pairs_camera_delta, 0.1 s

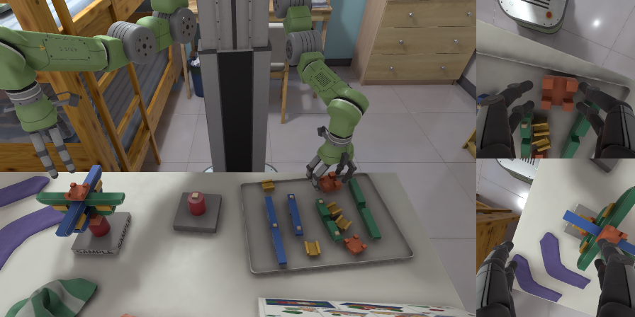R -433 -18 707, 3 73 69, 44 61 -66, 126, tips 18 -74 147, 18 74 147, -18 74 147, -18 -74 147. L 269 60 865, 3 73 69, 96 -22 19, 71, tips 18 43 147, 18 -43 147, -18 -43 147, -18 43 147. Base. Camera 688, -3 -73 -69

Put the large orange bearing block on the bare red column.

R: position x=+0 y=+0 z=+0 index index_x=+0 index_y=+0 index_z=+0 middle middle_x=+0 middle_y=+0 middle_z=+0 | L: position x=+4 y=+3 z=+6 rotation rx=+0.2 ry=+2.8 rz=+3.6 grip=-2 thumb thumb_x=+0 thumb_y=-2 thumb_z=+0 index index_x=+0 index_y=+2 index_z=+0 middle middle_x=+0 middle_y=+2 middle_z=+0 ring ring_x=+0 ring_y=-2 ring_z=+0 | base forward=+0 left=+0 turn_left=+0.0
